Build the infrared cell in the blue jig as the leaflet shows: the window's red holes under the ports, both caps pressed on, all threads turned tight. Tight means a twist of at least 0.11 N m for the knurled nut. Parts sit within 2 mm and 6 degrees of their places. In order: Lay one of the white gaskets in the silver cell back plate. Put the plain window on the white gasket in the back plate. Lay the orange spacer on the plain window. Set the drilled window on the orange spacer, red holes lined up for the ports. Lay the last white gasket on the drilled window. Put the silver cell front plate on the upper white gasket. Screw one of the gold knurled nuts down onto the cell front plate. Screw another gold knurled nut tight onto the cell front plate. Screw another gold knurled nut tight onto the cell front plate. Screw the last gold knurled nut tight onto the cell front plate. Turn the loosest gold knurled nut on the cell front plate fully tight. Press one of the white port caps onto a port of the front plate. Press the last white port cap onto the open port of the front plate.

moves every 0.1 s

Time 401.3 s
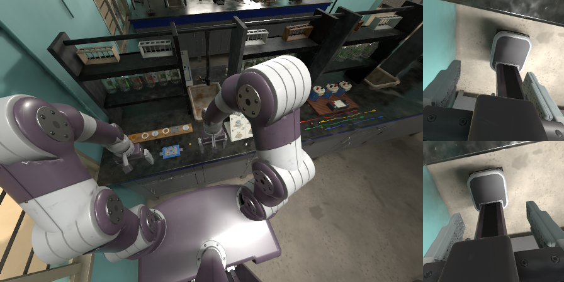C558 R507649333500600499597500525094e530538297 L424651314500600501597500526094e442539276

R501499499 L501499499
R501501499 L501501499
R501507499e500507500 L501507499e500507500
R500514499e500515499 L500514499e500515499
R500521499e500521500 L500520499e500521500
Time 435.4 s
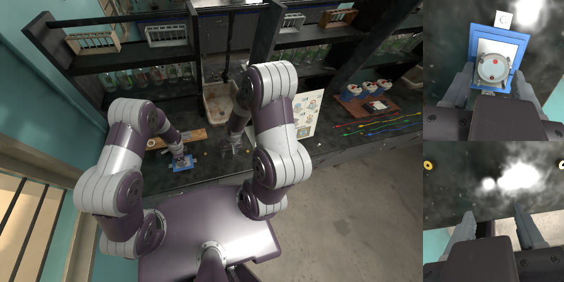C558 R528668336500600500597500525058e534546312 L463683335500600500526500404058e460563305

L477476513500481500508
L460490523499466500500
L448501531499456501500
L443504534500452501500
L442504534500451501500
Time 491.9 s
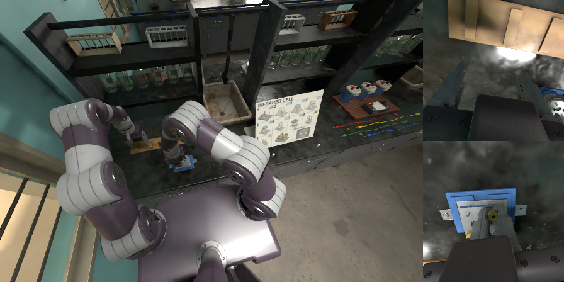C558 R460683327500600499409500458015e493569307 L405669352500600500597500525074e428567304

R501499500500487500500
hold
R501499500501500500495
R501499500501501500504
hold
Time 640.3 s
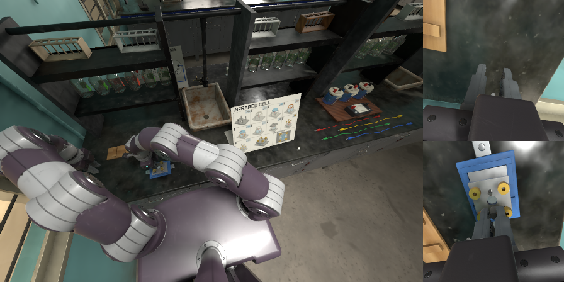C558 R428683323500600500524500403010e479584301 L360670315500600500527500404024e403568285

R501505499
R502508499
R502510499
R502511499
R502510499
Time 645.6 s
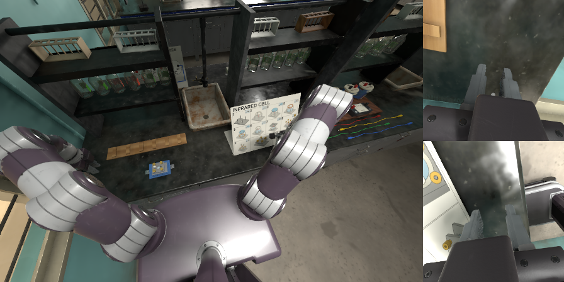C558 R605681352499600500518500402036e582567321 L359670315500600500527500404024e402568285

R561502512
R562502512
R562502512500501499500
R553502510
R538501506
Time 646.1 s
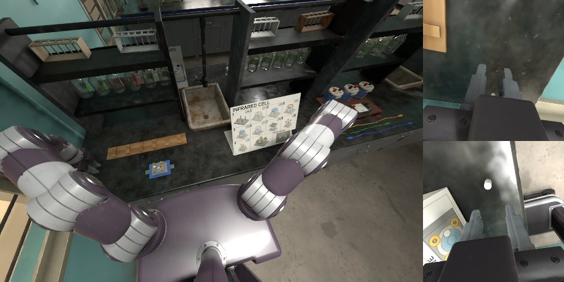C558 R635682359499600499517500401036e597582322 L359670315500600500527500404024e402568284

R523500503
hold
R502499500
hold
hold
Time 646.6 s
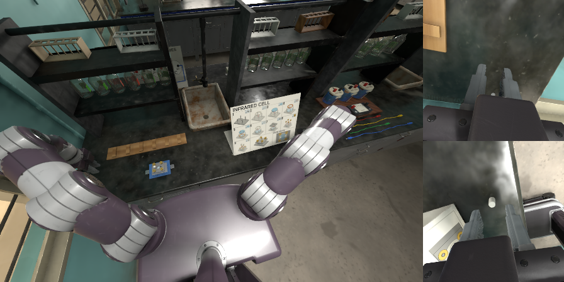C558 R641682360500600500517500401036e600586322 L359670315500600500527500404024e402568284

hold
R500506500
R500513501
R500517501
R500516500
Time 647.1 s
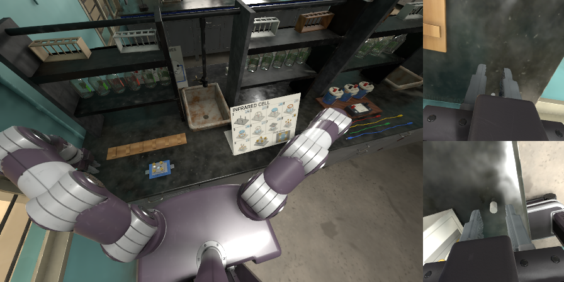C558 R641687361500600500517500401036e600589323 L359670315500600500527500404024e402568284

R500514499
R500511499
R499507499
hold
hold
hold
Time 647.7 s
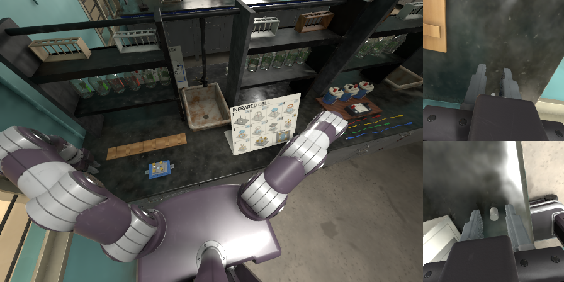C558 R641692361500600500517500401036e601593324 L359670315500600500527500404024e402568284

hold
hold
R500498498
hold
R499498499
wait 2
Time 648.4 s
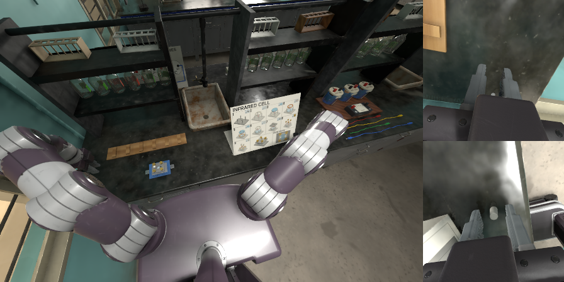C558 R641691361500600500517500401036e601593324 L359670315500600500527500404024e402568284

R500499499501500500464
hold
hold
hold
R500497499
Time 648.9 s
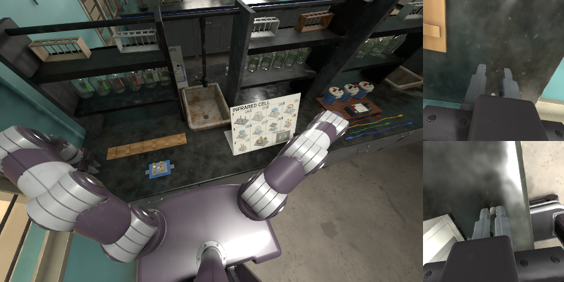C558 R641691361500600501517501401010e601593323 L359670315500600500527500404024e402568284

R500489499
R499479499
R498469499
R496462498
R482465496
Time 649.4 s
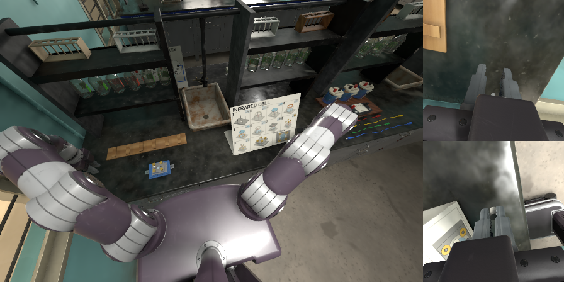C558 R640678360500600501517501401010e599583322 L359670315500600500527500404024e402568284

R464474493
R447486491
R436494489
R431499488
R431500488
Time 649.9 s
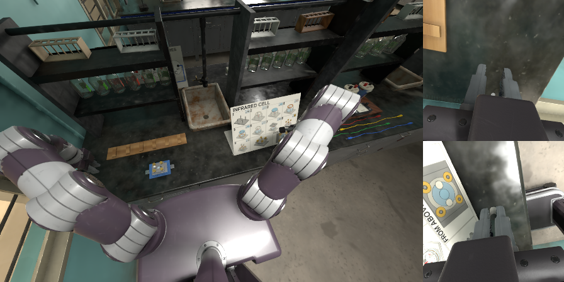C558 R610673355501600501517501401010e584565319 L359670315500600500527500404024e402568285

R433500488
R436500489
R439500489
R441500490500499502500
R444500491
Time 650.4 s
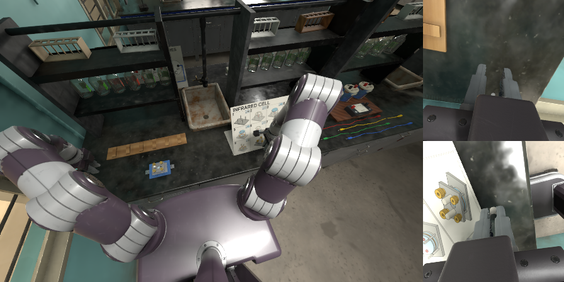C558 R578673350501600501517500402010e566557318 L359670315500600500527500404024e402568285

R447501491500499501500
R450501491500498501500
R452501492
R454500492
R456501492500499502500
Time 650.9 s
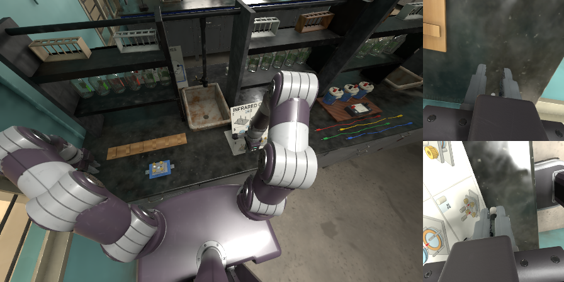C558 R553674345501600501519500402010e551554317 L359670315500600500527500404024e402568285

R459501493
R461501493500499501500
R462500494500499501500
R462500493
R458501492500499501500
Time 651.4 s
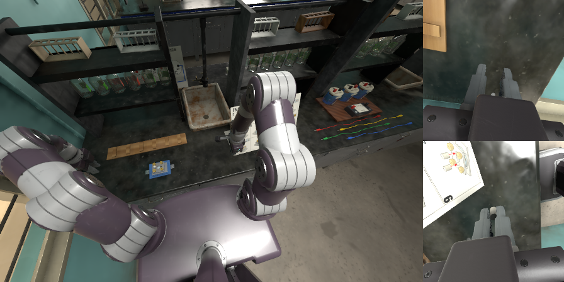C558 R533674342501600501521501402010e539553316 L359670315500600500527500404024e402568285

R452501492500498501500
R444501491499498502500
R436501489
R432501488500499502500
R431501489
